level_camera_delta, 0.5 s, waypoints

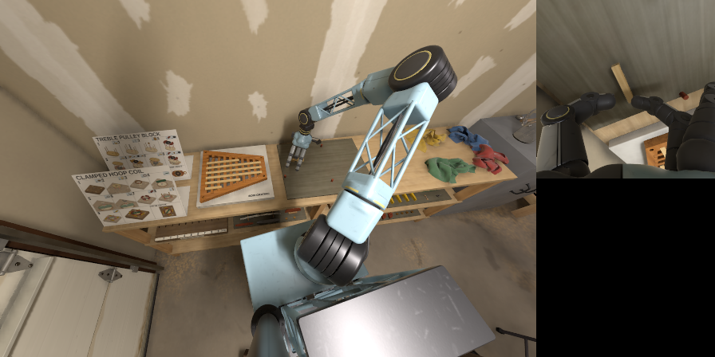R 183 856 725, -8 100 -5, -36 -8 -93, 23, tips 0 -28 158, 30 124 157, 0 19 160, -30 124 157. Base. Head -16 57. Camera 930, 0 84 54, 100 0 0

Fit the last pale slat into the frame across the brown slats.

R501505502496452496492t500504500i500500500m500498500r500499501
